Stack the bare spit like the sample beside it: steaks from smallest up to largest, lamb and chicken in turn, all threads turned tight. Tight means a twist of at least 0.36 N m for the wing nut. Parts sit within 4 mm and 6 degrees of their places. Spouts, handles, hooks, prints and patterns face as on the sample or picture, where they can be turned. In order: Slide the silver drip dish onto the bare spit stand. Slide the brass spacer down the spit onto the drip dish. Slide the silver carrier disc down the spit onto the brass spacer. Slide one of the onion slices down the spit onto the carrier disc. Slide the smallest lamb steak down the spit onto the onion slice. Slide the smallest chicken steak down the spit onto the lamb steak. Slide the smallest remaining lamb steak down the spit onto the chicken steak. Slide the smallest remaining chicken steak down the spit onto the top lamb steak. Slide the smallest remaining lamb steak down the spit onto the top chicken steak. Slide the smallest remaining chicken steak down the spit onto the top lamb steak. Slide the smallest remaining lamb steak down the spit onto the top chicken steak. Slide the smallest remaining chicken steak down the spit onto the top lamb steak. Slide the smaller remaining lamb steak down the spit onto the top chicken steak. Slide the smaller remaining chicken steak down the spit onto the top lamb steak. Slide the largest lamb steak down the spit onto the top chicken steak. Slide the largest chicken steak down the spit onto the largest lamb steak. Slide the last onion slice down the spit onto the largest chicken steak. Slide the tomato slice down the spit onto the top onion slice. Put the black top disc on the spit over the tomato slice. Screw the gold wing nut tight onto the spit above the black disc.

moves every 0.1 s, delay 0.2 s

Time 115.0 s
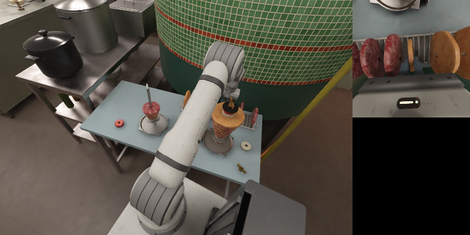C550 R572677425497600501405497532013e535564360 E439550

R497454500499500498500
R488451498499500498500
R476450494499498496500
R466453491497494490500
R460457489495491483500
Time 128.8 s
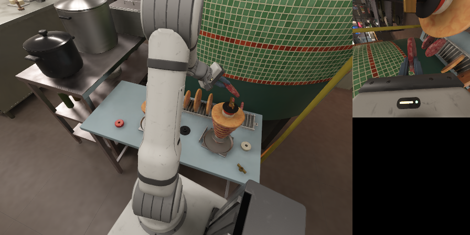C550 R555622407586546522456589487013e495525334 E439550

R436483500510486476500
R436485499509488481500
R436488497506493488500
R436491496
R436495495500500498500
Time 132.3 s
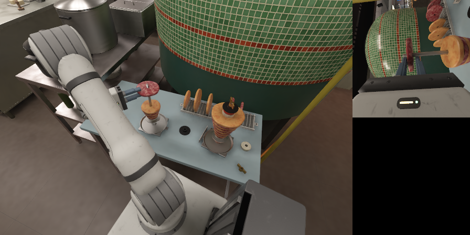C550 R460629400587500549501600499022e438547340 E439550

R481485489487501495500
R491479494477502490500
R500477499468503486497
R507479504464503484500
R511481505462503483500
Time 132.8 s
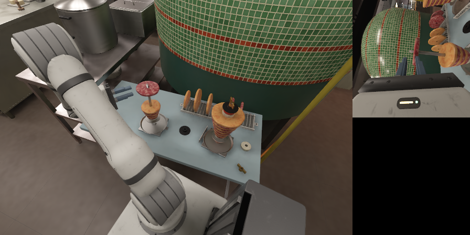C550 R453621396589503546514593467022e438543334 E439550

R513485506461503482500
R515489508461504482500
R518493510461504483500
R521496511462503483500
R524503514466502485500
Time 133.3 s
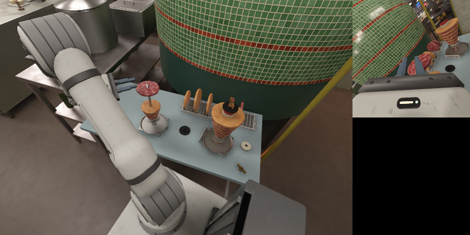C550 R460614400593504537532542415019e445540335 E439550

R526511515472502487500
R520519512483501492500
R512523506
R505521502
R502518501
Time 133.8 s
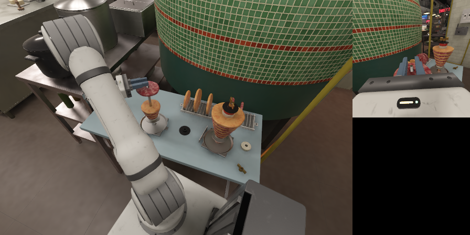C550 R470620406594501533533498406019e447544343 E439550

R500521501
R500529500
R500544500
R500553500
R500552500
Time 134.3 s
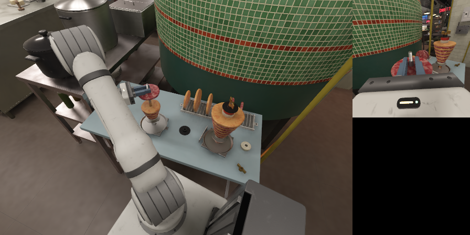C550 R471633407594500534534499406019e443553350 E439550

R501543500
R501532500
R500522500
R500513500
hold
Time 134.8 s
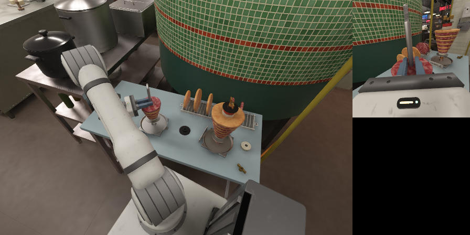C550 R471652407594500534534499406019e438567357 E439550

hold
R492502497
R482496495499501501500
R473488497502504504500
R474478504507509508500
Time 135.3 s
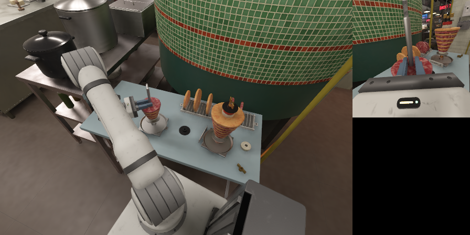C550 R467651405594501533533499406019e436567355 E439550

R488472518514518514500
R502471530520526520507
R520477536523530523500
R534485534524531523500
R543493530524530523500
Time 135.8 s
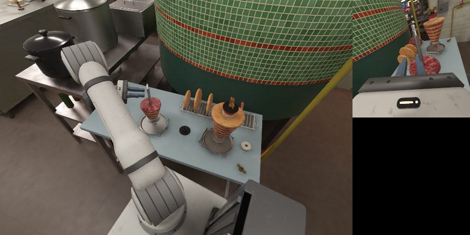C550 R464639416597524501494529405026e444562358 E439550

R545499527523530523500
R547504524523530523500
R548509523524530523500
R548513522524530523500
R548515521523529523500
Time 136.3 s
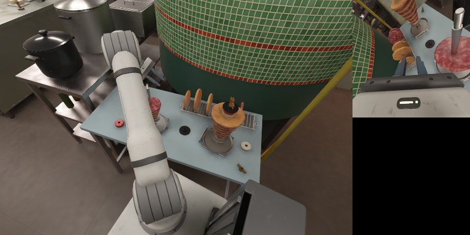C550 R490640431564572472426547451026e469559366 E439550

R547520520523529523500
R545525519524530523500
R541531517524530523500
R536535516523528522500
R524536511516521516500
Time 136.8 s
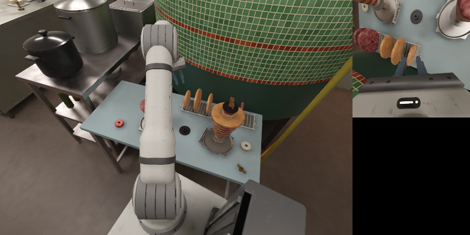C550 R512651441518597485403520510026e496555367 E439550

R511531505510512509500
R502519502
R499506500502501501500
hold
hold
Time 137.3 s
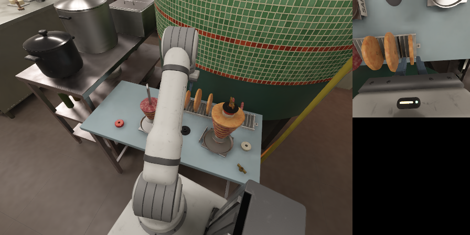C550 R518664444500600500405501532026e505557367 E439550

R500508500
R500516500
R500521500499500500500
R500520500
R500516500
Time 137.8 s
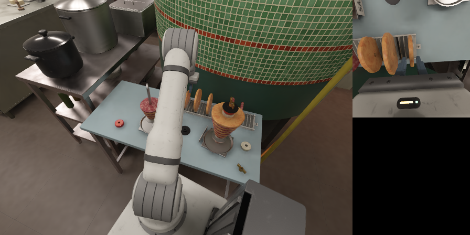C550 R518670444500600499405501532026e505560369 E439550

R500511500500500500485
R500506500
hold
R500501499
hold
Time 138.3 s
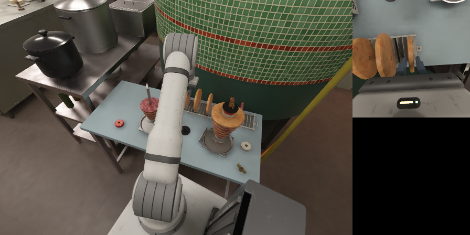C550 R518674444500600499405501532015e505563370 E439550

hold
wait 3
R500488500
R500475500
R501461500
R499455499
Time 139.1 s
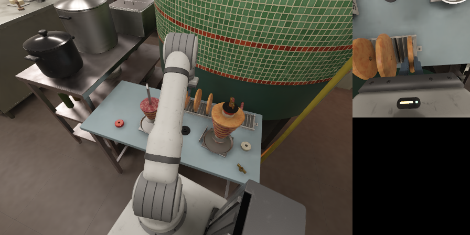C550 R518671444500600499405501532013e505560368 E439550

R493449496
R484448490500499498500
R476450483497493488500
R471455477493487478500
R467459474493483470500
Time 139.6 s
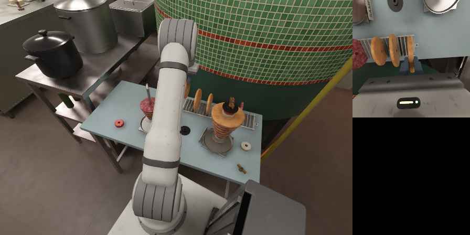C550 R514647441503600499405504531013e499546359 E439550

R466462472494481465500
R465464470496481463500
R462467470498481463500
R460470471501480463500
R458473470504480464500
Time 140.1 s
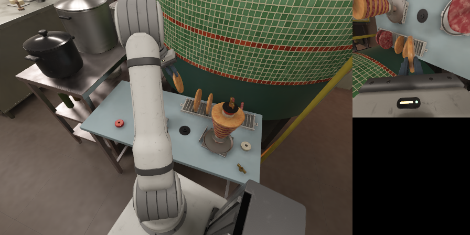C550 R497626426559581500419559499013e476534345 E439550

R456477470507480464500
R454481469509481465500
R453488469512482467500
R454495470512483470500
R464505476509488480500
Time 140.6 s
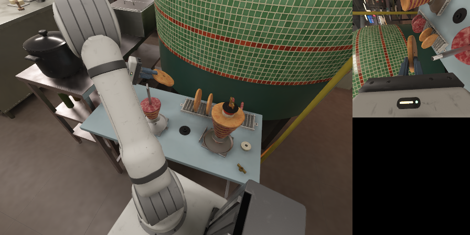C550 R474613410590527534475596489013e455534335 E439550

R476511483505494490500
R490509491
hold
hold
hold
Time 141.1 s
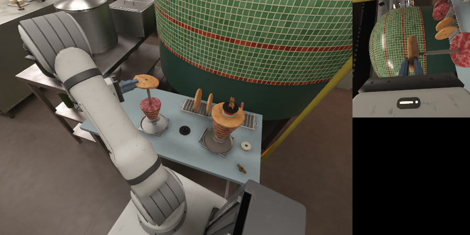C550 R460616400587499550501600499013e444539334 E439550

hold
R500500500
R500503500
R500510500
R500516500
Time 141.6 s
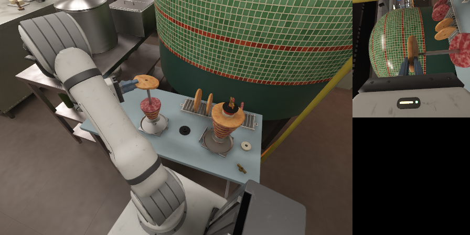C550 R460616401587500549501600499013e444540335 E439550

R500519500
R501521500
R501521500
R500517500500500500509
R500508499
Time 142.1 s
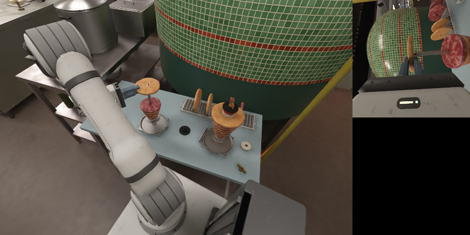C550 R460626401587500549501600499013e440546339 E439550

R501503499
hold
R500500500
hold
hold
hold
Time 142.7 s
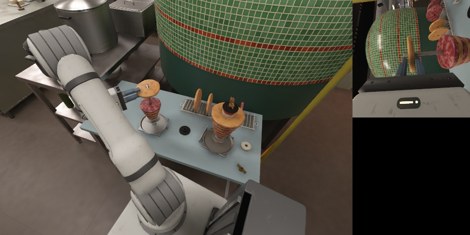C550 R460629401587499549501600499022e439548340 E439550

hold
R491500495
R482498490499500500500
R478491487494501497500
R482484489487501494500
R491479495477502490500
R500476499468503486497
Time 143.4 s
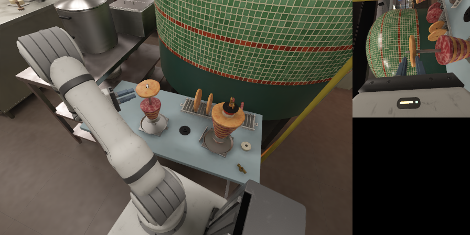C550 R452625396587500549505599490022e436546335 E439550

R508478503463504484500
R511481506462504483500
R513485508462503483500
R516489509461503482500
R519492510461503482500
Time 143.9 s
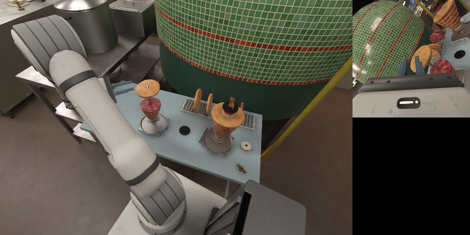C550 R456615398591505541527568432019e442540333 E439550

R522497512462503483500
R525505514466503485500
R526512515472502488500
R521519512483501493500
R513523507
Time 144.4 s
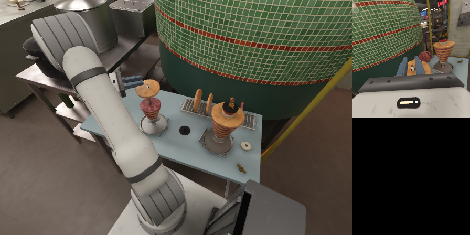C550 R469616405594502533533501406019e447541340 E439550

R505521503
R501518501
R500519499
R500527499500500500500
R500542500
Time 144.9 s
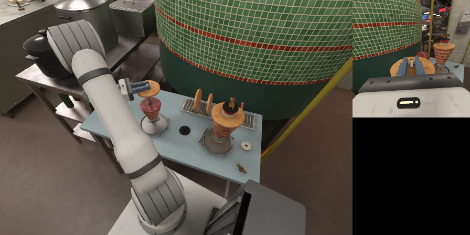C550 R471625407594501533533499406019e445548347 E439550

R500550500
R500547500
R500539500
R501530499
R501522499
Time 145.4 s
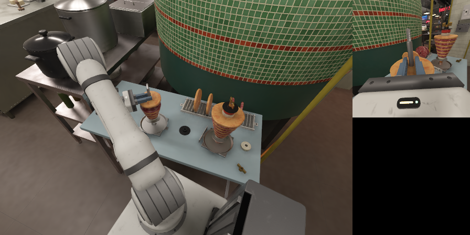C550 R471644407594500533533499406019e440562355 E439550

R500513500
hold
R500506500
hold
R499505499
R492502497
R483496493
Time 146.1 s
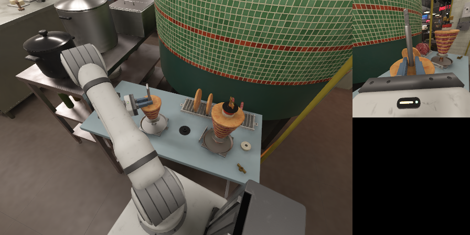C550 R471648407594500533533499406019e438565356 E439550

R476486486501502502500
R480474481504505504500
R500464475509512509500
R518457471514517513507
R535458472517521515500
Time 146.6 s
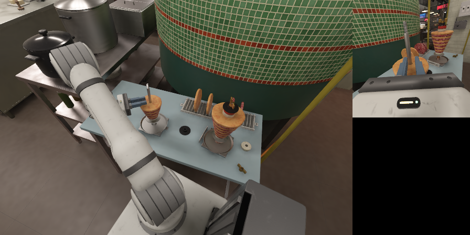C550 R464639399597505526525507403019e438556348 E439550

R545464476518522516500
R553472482518523516500
R557478487518523516500
R559485492518522516500
R559491497518522516500
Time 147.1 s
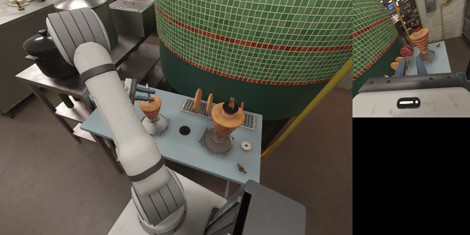C550 R488622387595531493481539410026e461534339 E439550

R559497501518522516500
R559501504518522516500
R559505507518521516500
R558508510518521516500
R557511513518521516500
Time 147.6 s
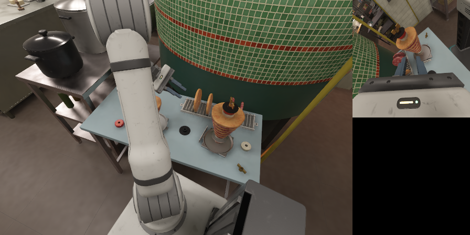C550 R516620387576560474440551439026e485525333 E439550

R556514515518521515500
R555517517518521515500
R553519519518522516500
R552522520518521516500
R552524521518521515500
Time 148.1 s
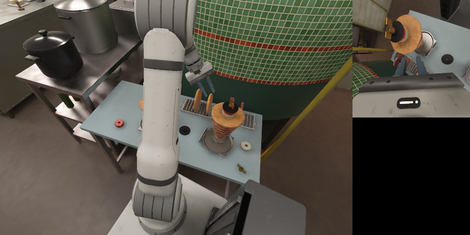C550 R545628395543586475410541485026e504528335 E439550

R551525523518520515500
R550527524516518514500
R549530523511513509500
R548532522506507505500
R545536522
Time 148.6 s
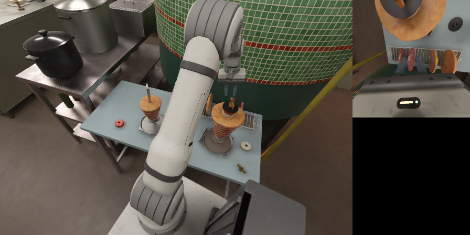C550 R573641407511599493405513529026e527540343 E439550

R542539520501500500500
R530537514
R517530507
R505517503
hold
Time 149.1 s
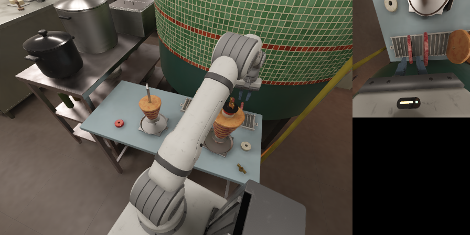C550 R594659416508600497406509533026e541559353 E439550

R499501501
hold
R499502500
R499508500
R500515500499500499500
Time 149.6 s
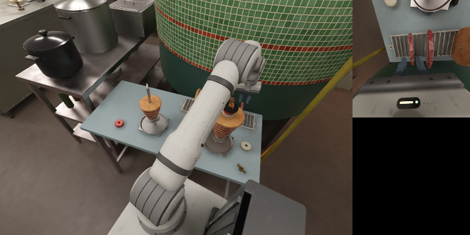C550 R595662417509600497406509533026e541560353 E439550

R501520500
R501520499
R501516499
R501511499500500500485
R501506500
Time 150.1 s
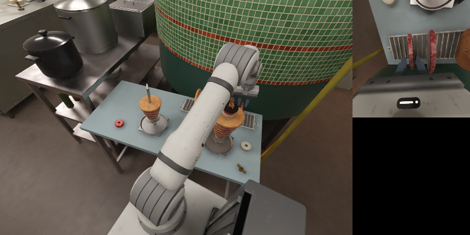C550 R595671417509599496406510533026e543565356 E439550

hold
hold
R500500500
hold
hold
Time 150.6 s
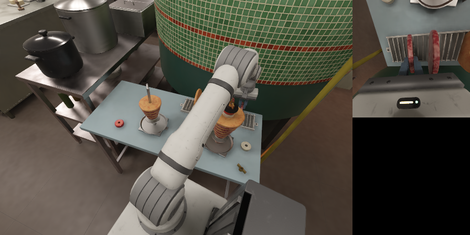C550 R595673417509599496406510533013e543566356 E439550

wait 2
R502488499502500503500
R504474498503500506500
R506461498503500507500
R504454498502499505500
R497447499499497499500
R489443498497495492500
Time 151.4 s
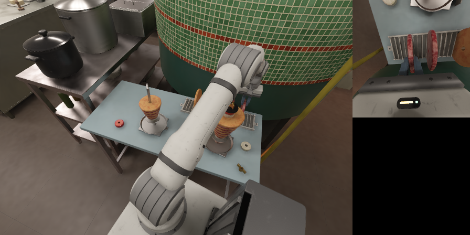C550 R597661416502600499406502533013e544560351 E439550

R476445497496492486500
R466450495495489481500
R459456494495488479500
R454460494496488478500
R451465494497488478500
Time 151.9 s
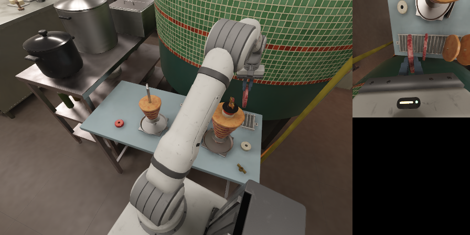C550 R584631414528596495406528516013e525539343 E439550

R449469494498488478500
R447472494498489479500
R446474495499489479500
R444477495501488478500
R443479495502488478500
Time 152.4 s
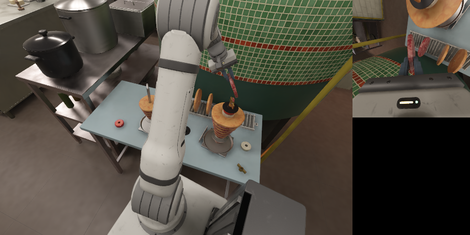C550 R559616410561579500421561498013e501525331 E439550

R442482495503488478500
R442484496503488479500
R440487496504488479500
R439488495506489479500
R439492495507489479500
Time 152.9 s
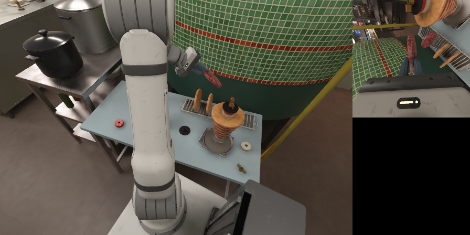C550 R529606408585549520453587487013e485521323 E439550

R439494496507488479500
R438498495508489480500
R437501494508490482500
R437506494506493487500
R439511494503496493500
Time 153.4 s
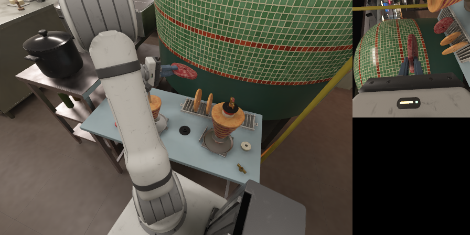C550 R496603405589511544491599495013e467526328 E439550

R442518493501499497500
R446524492
R457526494
R471523496500500500500
R487514498
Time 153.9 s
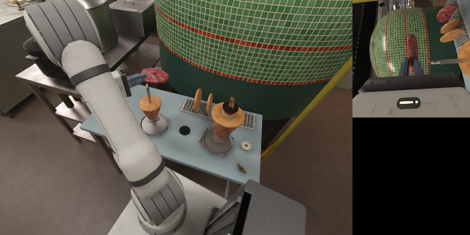C550 R465611401587500549501600499013e447536333 E439550

hold
hold
hold
hold
hold
